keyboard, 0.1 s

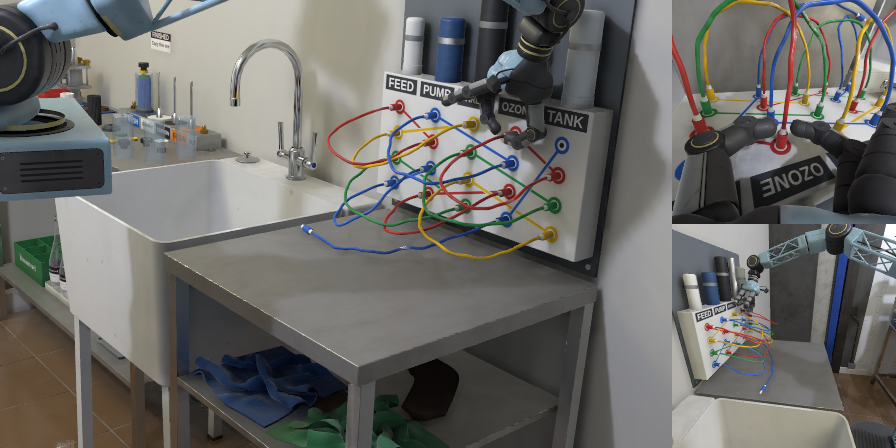R 327 326 1624, -15 92 36, -63 -37 68, 15, tips 0 -21 158, 30 125 157, 0 18 160, -30 125 157. Base. Camera 1436, 1 30 95, 100 -5 0

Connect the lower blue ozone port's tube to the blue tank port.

> a6 r9 s5 x1
